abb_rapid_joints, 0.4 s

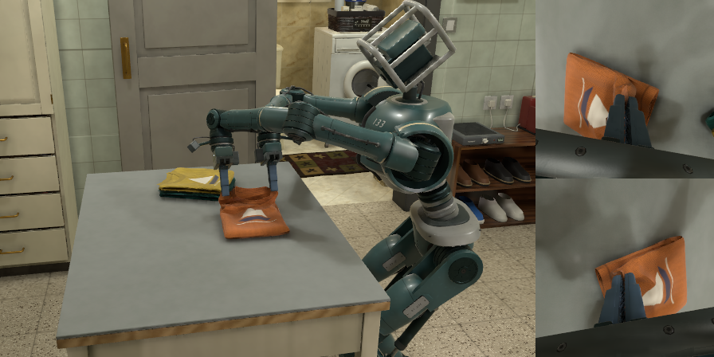R joints 92 21 -86 98 -74 68 -115, 411 66 73, -10 48 -87, -15 86 49, 3. L joints 108 -3 -122 51 -71 102 55, 549 98 70, -9 48 -87, 15 -86 -49, 4. Torso joints 263. Base. Camera 447 1646 709, -1 -93 -36, -100 1 1
T_ROB_R: MoveAbsJ [92.4,21.0,-86.3,98.0,-74.5,67.6,-115.2], vmax, fine, tool0;
T_ROB_R: g_MoveTo 3.5;
T_ROB_L: MoveAbsJ [108.2,-3.0,-122.3,51.1,-70.5,102.0,55.0], vmax, fine, tool0;
T_ROB_L: g_MoveTo 3.6;
Set_torso [262.6];
Set_base [0.0,0.0,0.0];

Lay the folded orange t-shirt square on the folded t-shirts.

T_ROB_R: MoveAbsJ [89.4,23.2,-86.5,99.3,-75.5,64.9,-117.0], vmax, fine, tool0;
T_ROB_R: g_MoveTo 0.0;
T_ROB_L: MoveAbsJ [105.7,-5.8,-123.8,47.5,-71.6,102.9,54.5], vmax, fine, tool0;
T_ROB_L: g_MoveTo 0.0;
